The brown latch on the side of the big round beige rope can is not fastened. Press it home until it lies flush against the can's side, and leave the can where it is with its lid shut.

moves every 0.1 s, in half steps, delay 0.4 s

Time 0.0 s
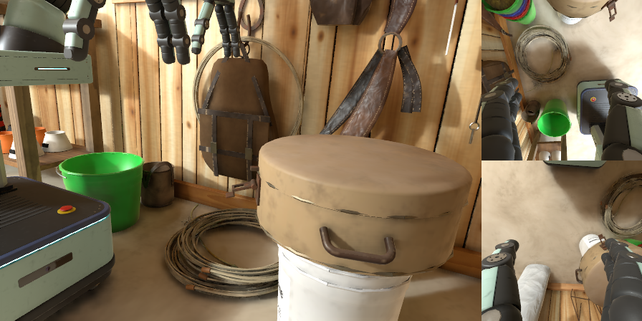C516 R463498369500600500546500589152t500408677i515590678m485590678e383390374 L483492484500600500454500411152t500592677i515409678m485409678e417371515

hold
R501510504503504497500 L505504491499500497500
R500526515507510490500 L515508480497500495500
R499546523510516482500 L525514468497500491500
R499558531514522477500 L532518460497498489500
R499564535516524476500 L534522454495498488500
R500568534517524474500 L535524450494498486500
R499568535517524474500 L537522451494500486500
R499568537517526474500 L536520453494500486500
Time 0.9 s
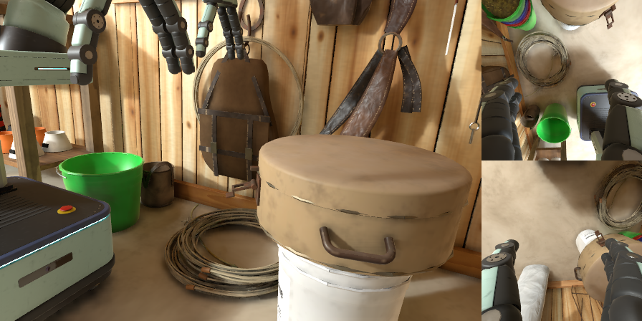C516 R464506374512599506555488583152t500408677i515590678m485590678e381389371 L488495478506600498454501411152t500592677i515409678m485409678e420373512

R501568538517526474500 L535522455494498486500
R501566536517524474500 L534520454496498486500
R500566534517524474500 L534520454496500486500
R499566535516524476500 L534522452494500486500
R501566536516524476500 L535522455494498487500
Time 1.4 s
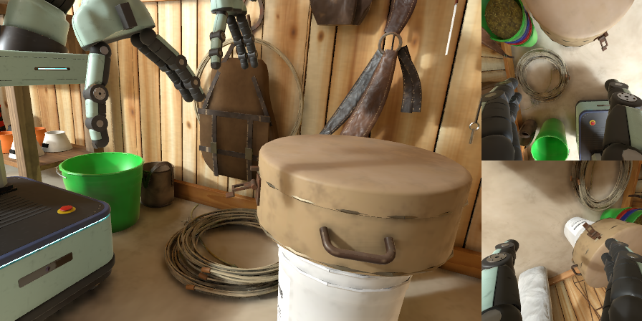C516 R465525384536592515567463564152t500408677i515590678m485590678e382393366 L498501465518598493456502410152t500592677i515409678m485409678e426377505

R503566537515524473500 L534520454495498488500
R502568534515524473500 L534520454496500486500
R501568538517524474500 L535522455494500486500
R502570539517524474500e538620472 L535522455494498486500
R504572539517526474500e535634475 L536522453496498486500
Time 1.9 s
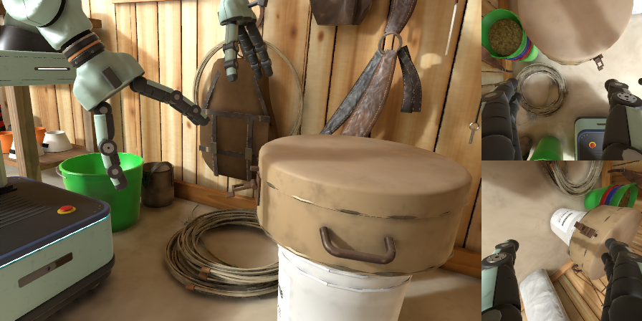C516 R466543394562577516567438540152t500408677i515590678m485590678e391407362 L509507451530595489457503410152t500592677i515409678m485409678e431381495

R505572537515526473500e533640494 L537522451496500486500
R503572537515526473500e532634517 L536524453494498486500
R503564537514524475500e528626532 L533520456494498486500
R501550530512518481500e516606524 L526514464497500489500e499512464
R502536521509512486500 L518510476498500493500e503516471
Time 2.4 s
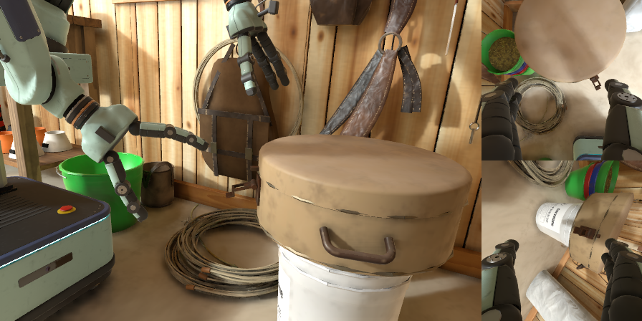C516 R467560403579560510558421517152t500408677i515590678m485590678e401438358 L518513439540591486458504409152t500592677i515409678m485409678e435387482

R501518511
L501500496
hold
hold
R506528500 L528506486
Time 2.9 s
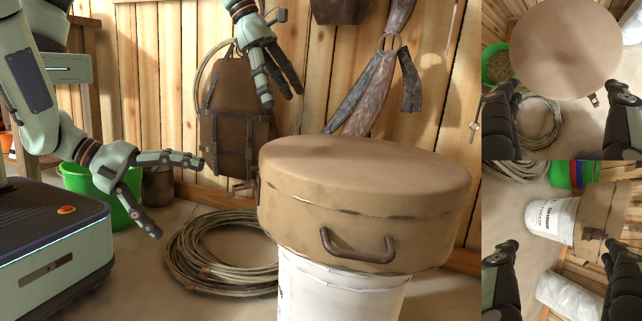C516 R468571409588547503547412501152t500408677i515590678m485590678e404462362 L524516431547587483459505409152t500592677i515409678m485409678e436392472

R513556500 L557514472
R521576498 L574528465
R528578498 L577534464
R540572500 L572548466
R552560502 L562562469
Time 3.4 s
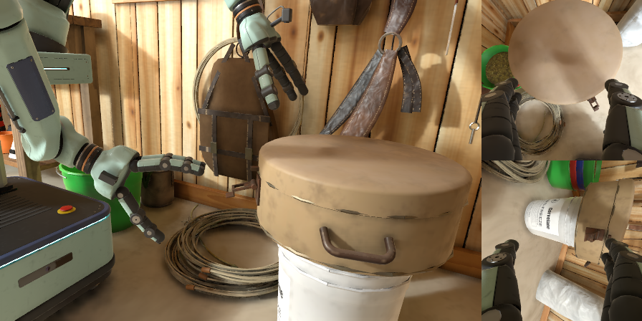C516 R470577409588547503547412502152t500408677i515590678m485590678e404467364 L530518428547587483459505409152t500592677i515409678m485409678e440397472

R558534502 L547566477499500497500
R554506501 L530564484
R525470500 L513554492
R494444500 L501542496
R484432499 L494534500
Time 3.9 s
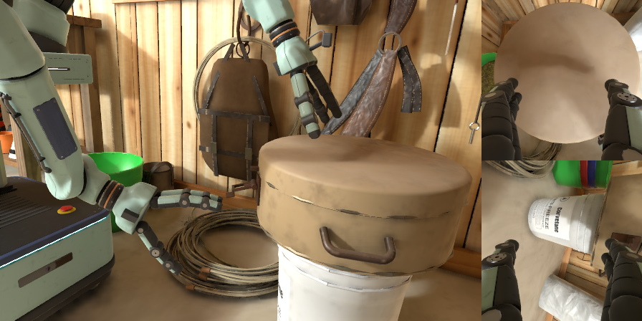C516 R483594409588547503547411502152t500408677i515590678m485590678e405481372 L548533419547587484459505409152t500592677i515409678m485409678e452420468

R492438499 L489542501
R504444499 L491544503t500498501
R516446501 L491544503m500503501
R529450501 Lm500504502
R537458501 Lt500497501m500505502
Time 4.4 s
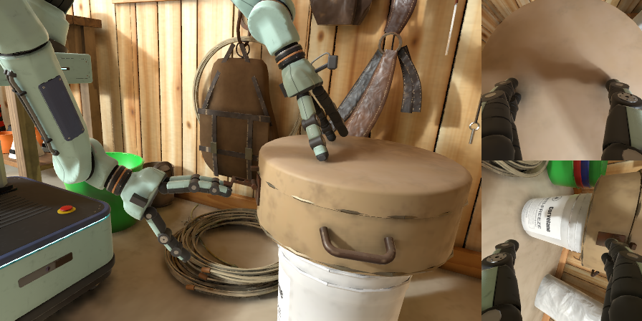C516 R483581409588547503547412502152t500408677i515590678m485590678e406469370 L549538418549585482459504409152t500593676i515409678m485407677e454426467

R535472503i500502499 L490544505m500506503
R529486503 L488544505
R525496502i500501500 Lm500507503
R527498500 L486544506m500508503
R523500499 Lt500497502m500509504
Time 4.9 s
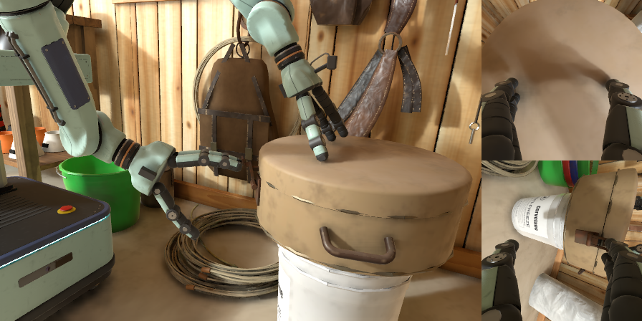C516 R490568409588547503547412502152t500408677i515590678m485590678e407458371 L549538418549585481459503409152t500593676i515409678m485406676e454426467

L486544504m500510504
Lm500511505
L486544506t500497501m500512504
Ri500504498 Lm500513505
R515500500 L486540506t500496501m500513505
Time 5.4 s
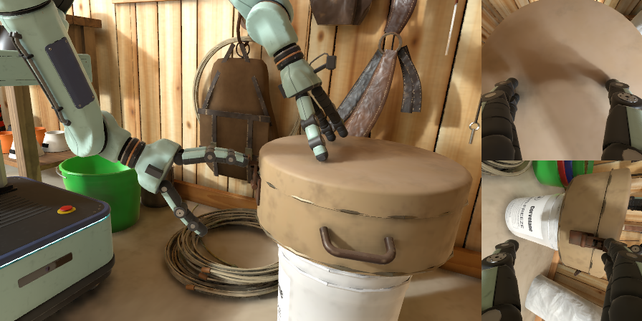C516 R491568410590544504544410501152t500408677i515588679m485590678e407459371 L549538418549585481459503409152t500593677i515409678m485405677e453426467

R490500497i500505498m500501500 L485524501t500495502m500514505e501506496
R461500496 L484500503
R424500495i500502499 L484460505t500495502m500514505
R405494495i500499500m500499500 L482418505t500496502
R401484494i500498501 L469392513t500501500m500497499
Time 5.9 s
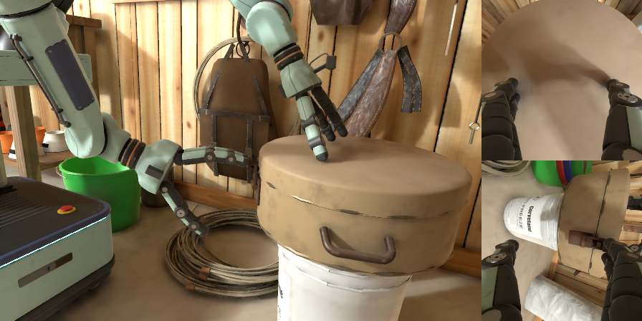C516 R491567409590544504544410501152t500408677i515590678m485591678e407459370 L548538418549585482459504409152t500593676i515409678m485407677e453426467

R407482496 L451402522t500503499m500491497
R423482497 L443426526m500491497
R446486498 L444448524m500494498
R471492499 L465474516
hold
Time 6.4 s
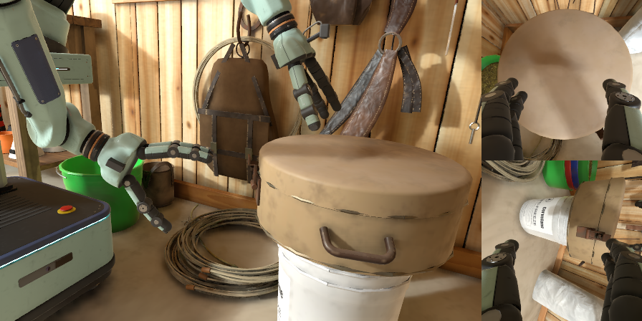C516 R466564408588547503547412502152t500408677i515591678m485590678e404455362 L539517422548586483459505409152t500591677i515409678m485414680e446407471

L499502502
hold
hold
hold
L500500500
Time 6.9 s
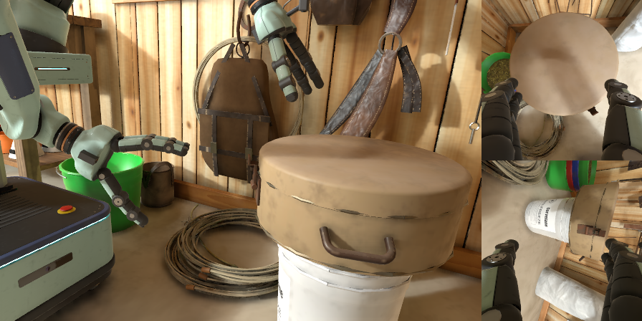C516 R461563408588547503547412502152t500408677i515591678m485590678e403455358 L533512425548586483459505409152t500592677i515409678m485410679e440397473

hold
hold
hold
hold
hold
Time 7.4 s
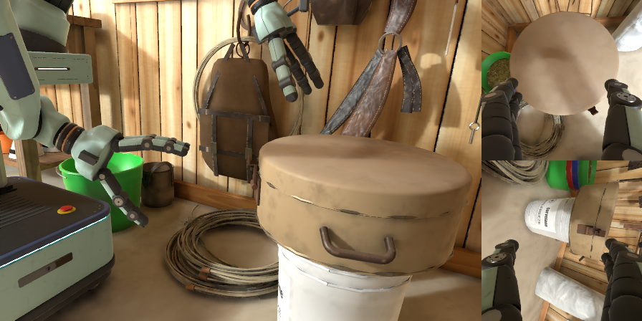C516 R461563408588547503547412502152t500408677i515591678m485590678e403455359 L533512425548586483459505409152t500592677i515409678m485410679e440397473

hold
hold
hold
hold
hold
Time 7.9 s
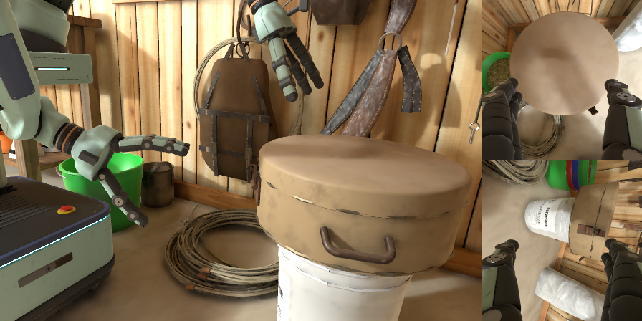C516 R461563408588547503547412502152t500408677i515591678m485590678e403455359 L533512425548586483459505409152t500592677i515409678m485410679e440397473

done
